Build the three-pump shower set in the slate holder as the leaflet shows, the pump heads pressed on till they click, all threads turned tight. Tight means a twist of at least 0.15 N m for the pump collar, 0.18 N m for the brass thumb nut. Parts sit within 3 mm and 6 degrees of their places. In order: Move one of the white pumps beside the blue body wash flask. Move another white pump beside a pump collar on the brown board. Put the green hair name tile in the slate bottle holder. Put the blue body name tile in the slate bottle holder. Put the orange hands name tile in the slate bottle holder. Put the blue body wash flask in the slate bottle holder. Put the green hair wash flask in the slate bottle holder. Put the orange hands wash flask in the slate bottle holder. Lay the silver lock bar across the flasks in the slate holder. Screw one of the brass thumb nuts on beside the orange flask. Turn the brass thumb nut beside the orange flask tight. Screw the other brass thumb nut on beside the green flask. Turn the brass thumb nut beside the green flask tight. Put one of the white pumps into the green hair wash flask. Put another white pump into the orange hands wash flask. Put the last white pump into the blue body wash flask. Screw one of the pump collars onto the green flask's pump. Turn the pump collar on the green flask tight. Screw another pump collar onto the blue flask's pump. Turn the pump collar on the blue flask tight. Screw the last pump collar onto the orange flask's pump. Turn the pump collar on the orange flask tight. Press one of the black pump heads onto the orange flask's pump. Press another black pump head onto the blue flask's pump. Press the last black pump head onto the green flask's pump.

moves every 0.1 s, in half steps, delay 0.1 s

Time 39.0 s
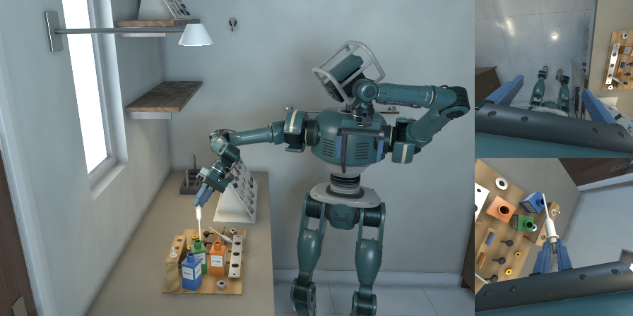C520 R465657562447576463450436442012e482627657 L599610552500600500406500534110e671567563

R446498466564462536500
R448498468569468531500
R449498470571474524500
R453498473568480519500
R465498480554488514500
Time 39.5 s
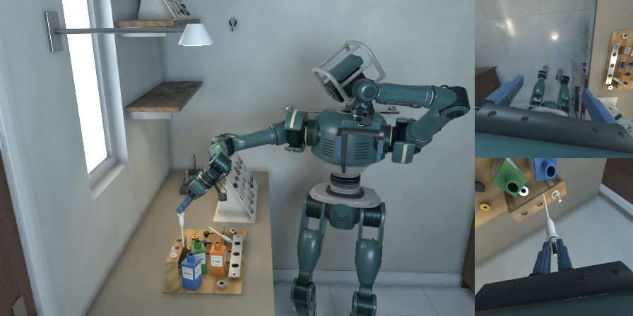C520 R450657553434575491487477403012e486626635 L599610552500600500406500534110e671567563

R478498487537494508500
R489500495518498504500
hold
hold
R500500500
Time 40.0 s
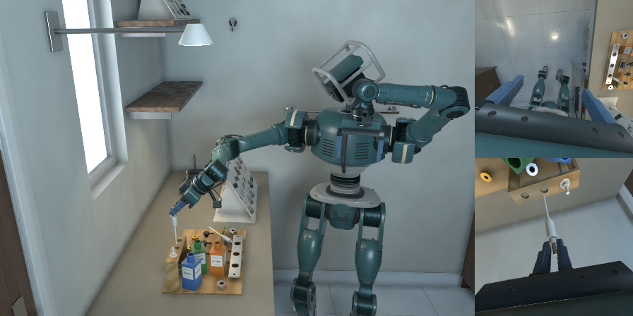C520 R446657551430571505492499400012e491624623 L599610552500600500406500534110e671567563

hold
R500504500
R500510500498498500500
R500516500498498502500
R500518500496500501500
R500516500
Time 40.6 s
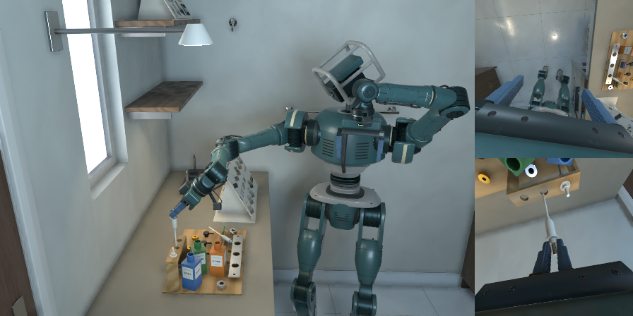C520 R446659551430571503493498400012e491625624 L599610552500600500406500534110e671567563

R500512500
hold
hold
hold
R500502500
R500506500
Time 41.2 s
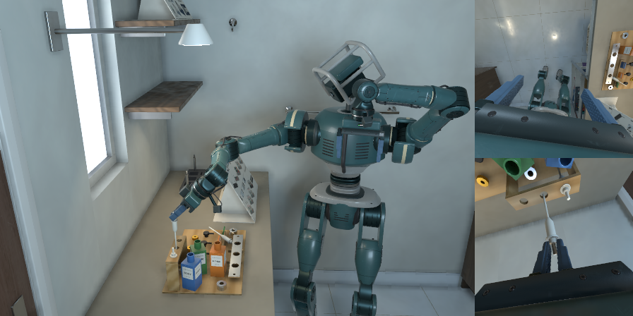C520 R446661551430571503493497400012e491626624 L599610552500600500406500534110e671567563

R500512500
R500514500
R500516500
R500516500
R500514498
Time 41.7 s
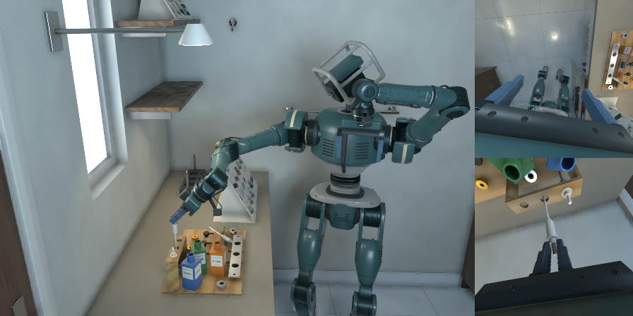C520 R446664551430571503493497400012e491627624 L599610552500600500406500534110e671567563

R500510498
R500504500
hold
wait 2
R500508500
R500518500
